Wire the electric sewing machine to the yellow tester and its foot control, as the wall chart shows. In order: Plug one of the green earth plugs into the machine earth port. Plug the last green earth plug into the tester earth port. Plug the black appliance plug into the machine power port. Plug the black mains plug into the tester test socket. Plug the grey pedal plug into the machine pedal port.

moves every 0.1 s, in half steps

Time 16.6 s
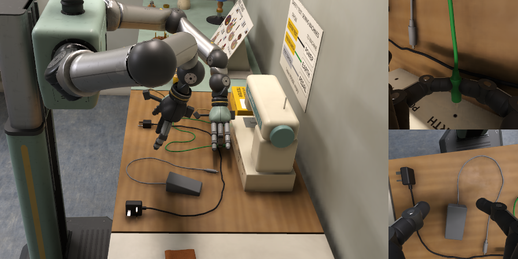C533 R484691532464593502500497600059t500461645i523602629m500537646r477602629e482600463 L534731578504580440506560580005t500515627i523419644m500493629r477413641e488654681

L509496500
L519494498500498500500
L522496499
L518498501
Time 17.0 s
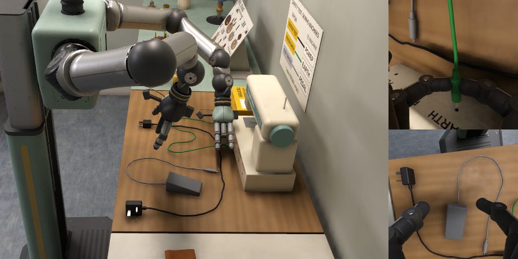C533 R484691532464593502500497600059t500461645i523602629m500537646r477602629e482600463 L538731578505580440505560580005t500515627i523419644m500493629r477413641e489654679

L514498503
L514498503
L518496505
L523494508
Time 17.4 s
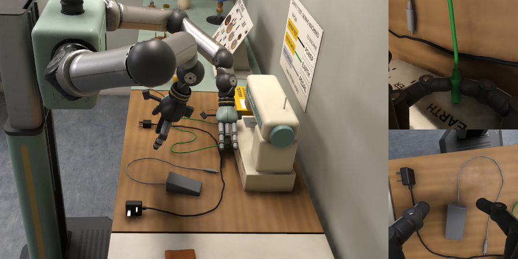C533 R483691532464593502500497600059t500461645i523602629m500537646r477602629e482600463 L541731578504580440505560580005t500515627i523419644m500493629r477413641e490654677

L523494508
L528494510
L523494508
hold
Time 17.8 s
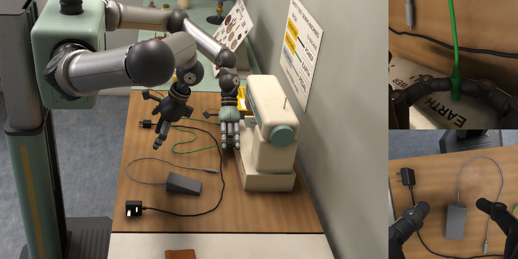C533 R483691532464593502500497600059t500461645i523602629m500537646r477602629e482600463 L543731579504580440505560580005t500515627i523419644m500492630r477413641e491653676

L506496504
L496498500
L491498500
L488498498
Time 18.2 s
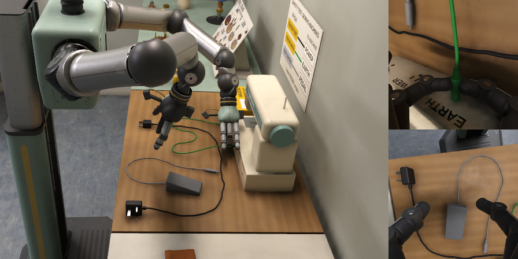C533 R484691532463593502500497600059t500461645i523602629m500537646r477602629e482600463 L543731579505580440505560580005t500515627i523419644m500493630r477413641e490654677

hold
hold
hold
hold
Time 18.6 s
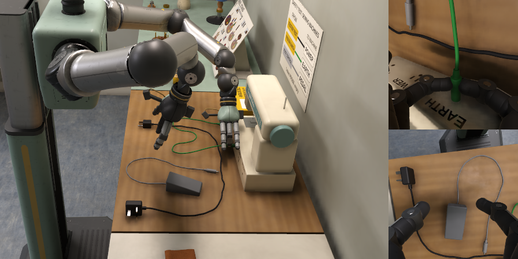C533 R484691532464593502500497600059t500461645i523602629m500537646r477602629e482600463 L542731579505580440505560580005t500515627i523419644m500493630r477413641e490654677

R495500509 L493500499t500482488i500501500m500528476r500499499
R494504516 L495500498t500494497m500512494r500499500
R493508525499502503500 L496498500t500501500i500499500m500501500
R493512534 Li500499500m500501500r500499499
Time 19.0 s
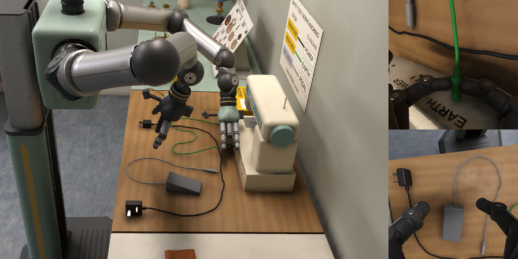C533 R483692535463593502500498600059t500461645i523602629m500537646r477602629e484600466 L542731579505580440505560580007t500516628i523420644m500492631r477413642e490654677

R493516544499500503500 L494498501t500500499m500500499
R493520553500500504500 L494492501503500501500t500500499m500500499
R489524566500502504500e544510557 L492484501503500503500t500502499m500498499e505482496
R488528573502502504500e546512565 L493474503505498502500t500506500i500493496m500492499r500495497
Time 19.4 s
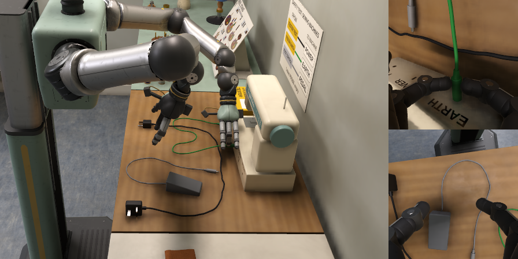C533 R481697546460592502501498600059t500461645i523602629m500537646r477602629e493601476 L541730579504581441505558581010t500518628i523419644m500491631r477413641e490652677

R485528576501502506500e548518571 L489462505508498503500t500510501i500488493m500488499r500490493
R486528578501502506500e545524574 L487450506511498506500t500512502i500484489m500486500r500489492
R486530578501502506500e541528576 L487430506517498508500t500511502i500486490m500487501r500491492
R488530577502502506500e536530574 L487410510524498509500t500511503m500488501r500493494
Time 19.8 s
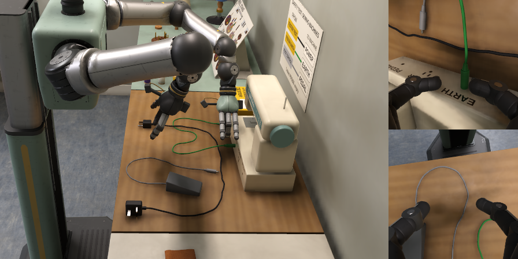C533 R479703564455590502502499600059t500461645i523602629m500537646r477602629e503606492 L539719580502586449501551586034t500529629i523405635m500477630r477403634e492644676

R488530577502502506500 L490392517529500511500t500508504i500493494m500490502r500496497
R487530575500502504500 L494386527532504512500t500504502r500496496e516388447
R486530578500502504500 L504392549529510511500t500501500r500496496e503366446
R486530578501502506500 L511410571526518509500t500499498e486364454
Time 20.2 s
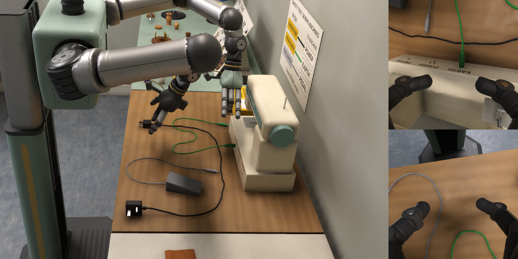C533 R476710581452587502503499600059t500461645i523602629m500537646r477602629e509613510 L538697588494595469501532595050t500535631i523398630m500468632r477400631e495620667

R487530580501502506500 L519438594518528505500t500499499
R488530579501502506500 L520468607512534502500
R490528576 L515508609506538498500
R489528575502502504500e498528571 L504538605503540492500
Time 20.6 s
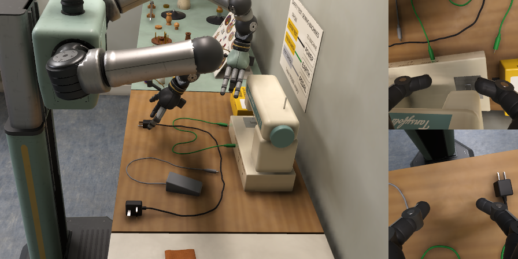C533 R473717598447585503504500600059t500461645i523602629m500537646r477602629e511621526 L543690610487597480523523595049t500534630i523398629m500467632r477398629e491606667

R487528571501502506500 L493568586506536489500
R487526565 L486588563512528486500
R490522552502500504500 L481602537514520487500
R493516540502502504500 L480606520514514487500
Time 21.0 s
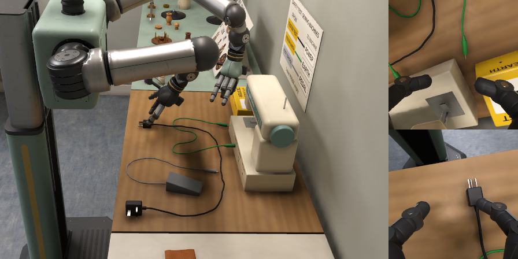C533 R471723613444583503505500600059t500461645i523602629m500537646r477602629e510627540 L541708625492599489545514588049t500534630i523398629m500467632r477398629e489613675

R494512531 L484590509511510491500
R493510525 L488562503508508492500e509524496
R495508518501500502500 L491538500
R496504511 L493520499503502497500
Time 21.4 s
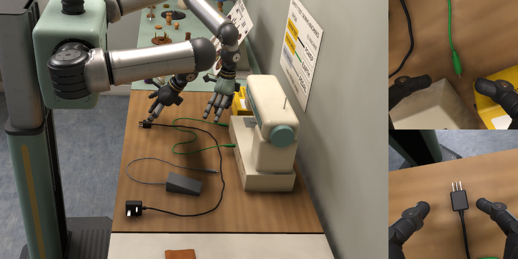C533 R470725619443582503505500600059t500461645i523602629m500537646r477602629e508630546 L539724627496600495551506586049t500534630i523398629m500467632r477398629e491619675

R498502505 L497508499
hold
hold
L497496499
hold
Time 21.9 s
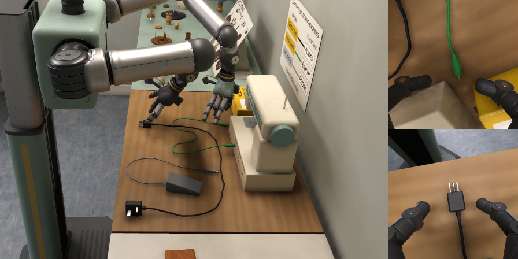C533 R470726620442582504506500600059t500461645i523602629m500537646r477602629e508631547 L538725627497600496552505585049t500534630i523398629m500467632r477398629e491619675

hold
R498498496 L498498496
R499498494
hold
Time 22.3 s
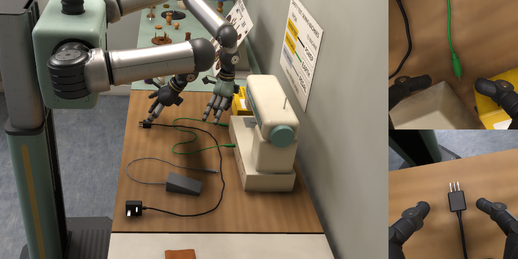C533 R470726619442582504506500600059t500461645i523602629m500537646r477602629e508631547 L538725627497600496552505586049t500534630i523398629m500467632r477398629e491619675

hold
hold
R498506501t500503500m500497500 L499508498t500497499m500503499
R497514503t500505500m500495500 L500520500t500496499m500504499
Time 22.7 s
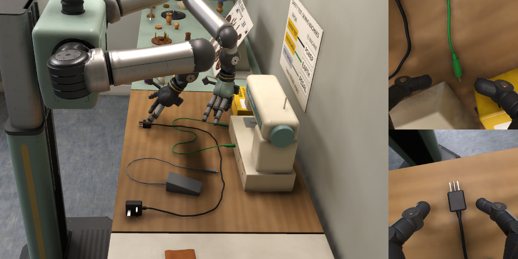C533 R470727620443582504506500600057t500461645i523602629m500536646r477602629e508631547 L538726627497600496552505585047t500533630i523398629m500468632r477398629e491620675

R498522505 L500532500
R498526505499498498500t500505500m500495500 L498536501t500497499m500503499
R499528503t500505500m500495500 L498534501m500505499
R498526501500500500500t500505500m500495500 L497530499502498499500t500495500m500506500
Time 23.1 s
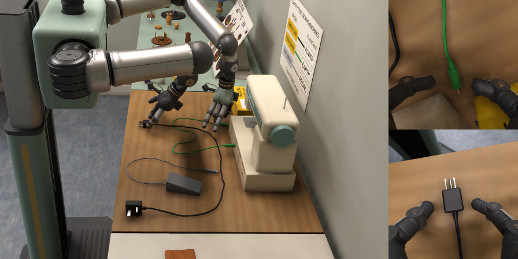C533 R470733621443582503505500600046t500467645i523602629m500530646r477602629e507634550 L539734627497600496551505586039t500530629i523398629m500473631r477398629e492625674

R497522499t500505500m500495500 L499528498t500494500m500505500
R497516497t500505500m500495500 L497526497500500500500m500505500
Rt500505500m500495500 L497518499m500505500
R499500498t500505500m500495500 L498512501t500497500m500505500
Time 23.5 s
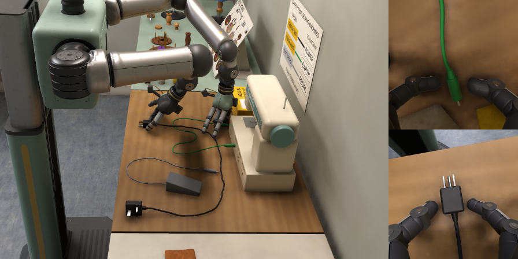C533 R470736621443582503505500600035t500472645i523602629m500525646r477602629e507637551 L539739627497600496551505586028t500525629i523398629m500479631r477398629e493628674

Rt500505500m500495500 L499506498t500497500m500505500
Rt500505500m500495500 Lt500497500m500505500
Rt500505500m500495500 Lt500497500m500505500
Rt500505500m500495500 Lt500496500m500505500
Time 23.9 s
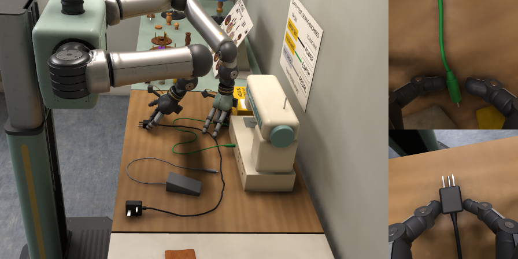C533 R470736621443582503505500600025t500477645i523602629m500519647r477602629e507637551 L539740627497600496551505586020t500522628i523398629m500485631r477398629e493629673

Rt500505500m500495500 Lm500505500
Rt500508498m500488496 Lt500496501m500505500
Rt500524489i500497502m500464480r500497502 Lt500496501m500505500
Rt500537477i500494505m500449459r500494505 Lt500496501m500505500
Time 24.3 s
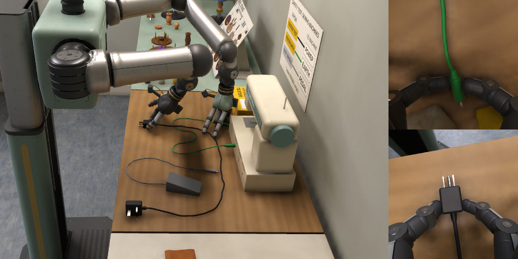C533 R470736621443582503505500600020t500479645i523601631m500517646r477601631e507637551 L539740627498600496551505586011t500519629i523398629m500490631r477398629e493629673

Rt500541472i500494505m500446452r500494505 Lt500497498m500507496r500500501
Rt500541473i500494505m500446452r500494505 Lt500487492i500505504m500521484r500503503
Ri500494505r500494505 Lt500479485i500506505m500531470r500506505
Rt500539475i500493505m500445452r500493505 Lt500475482i500506505m500534466r500506505
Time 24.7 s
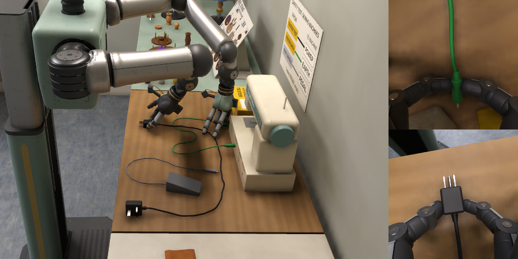C533 R470736621443582503505500600018t500481644i523594636m500517646r477594636e507637551 L539740627497600496551505586006t500516627i523402633m500493629r477399630e493629673

Ri500493505r500493505 Li500506505m500533468r500506505
Li500506505r500506505
Ri500496503r500495503 Li500507505m500534468r500506505
Lt500476483i500507504m500535467r500506505
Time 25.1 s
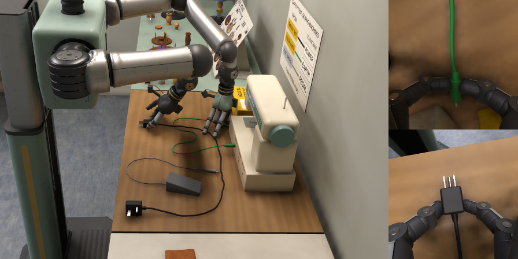C533 R470735621443582503505500600018t500481644i523588641m500517646r477590639e507637551 L539740627497600495551506586005t500515627i523407637m500492629r477400632e493629674

Ri500499500 L498500501i500507504r500506505
Ri500501499r500495503 Li500507504r500506505
Rr500494504 Lt500476482i500507504m500536465r500506505
Lr500508506
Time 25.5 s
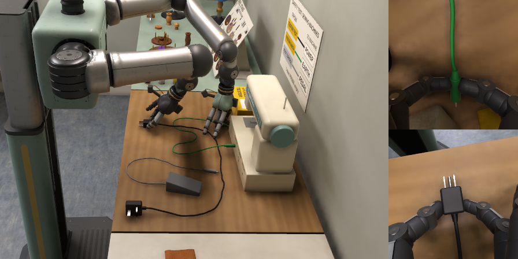C533 R470735621443582503505499600018t500481644i523584643m500517646r477589640e507637551 L539740627497600494551506586005t500514627i523410638m500492630r477402633e493629674

R498496496500498500500 L498498501
R501486493501496497500r500497502 L499492503i500507504r500508506
R506476489507488495500e500466496 L499486503501498497500
R514466483513476490500e502452490 L497482503495494498500i500507504r500507505
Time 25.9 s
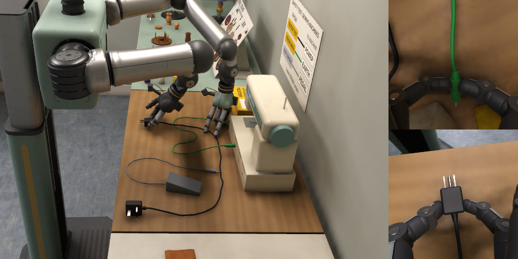C533 R471732619445584503498495600018t500481644i523584643m500517646r477586642e507633550 L539738628497600494550507586005t500514628i523416642m500492630r477408638e492628675

R523466473520464485500e502444484 L494478507490490498500i500506503
R531476465525454478500e501440478 L494478511487486499500i500506503r500503502
R536488458526446475500e498438479 L494482516482482499500
R537494455526440475500e493442483 L492486521476478500500
